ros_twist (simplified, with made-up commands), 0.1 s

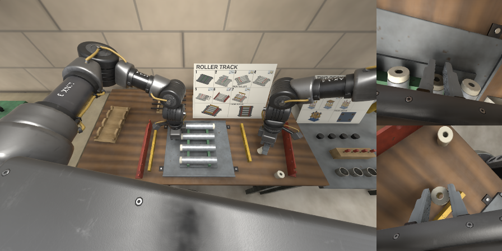R 421 -299 81, -32 -20 -93, -88 43 21, 31. L 428 125 50, 1 0 -100, 98 17 1, 16. Base. Head 10 57. Camera 119 12 661, 53 10 -84, 18 -98 0

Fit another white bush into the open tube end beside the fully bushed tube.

right_twist: {linear: {x: 0.026, y: 0.104, z: 0.009}, angular: {x: 0.71, y: -0.10, z: 0.22}}
right_gripper: {position: 0.000}
left_twist: {linear: {x: 0.000, y: 0.000, z: 0.000}, angular: {x: 0.00, y: 0.00, z: 0.00}}
left_gripper: {position: 0.016}
cmd_vel: {linear: {x: 0.000, y: 0.000}, angular: {z: 0.00}}
head: {pan: 0.00, tilt: 0.00}
